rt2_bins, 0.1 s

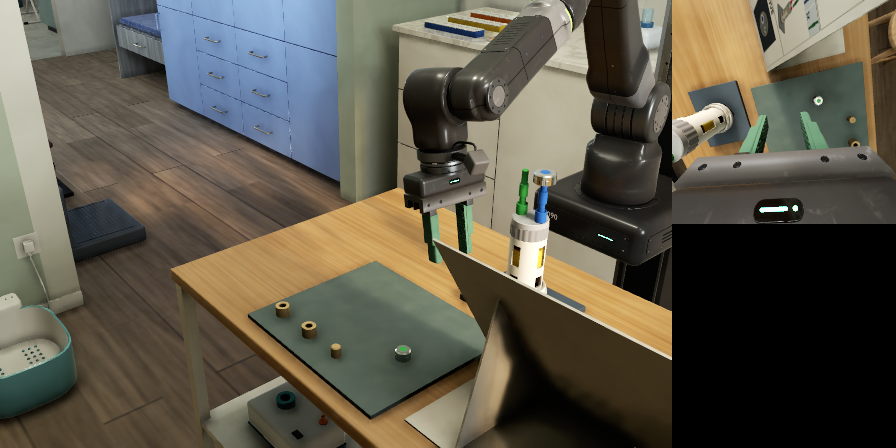R 659 107 169, 2 19 -98, 99 -14 -1, 44. Base. Camera 1340 752 680, -53 -72 -45, -80 60 -3

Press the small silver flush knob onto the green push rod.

0 140 126 112 127 128 128 154 128 128 128
